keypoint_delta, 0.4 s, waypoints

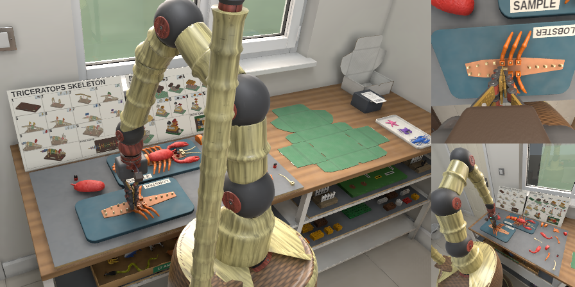R -192 942 1017, 0 100 0, 88 0 47, 0. Base. Camera 1000, 5 56 83, 100 -9 0

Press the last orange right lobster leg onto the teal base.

R520460510474500494526500506 B500500500
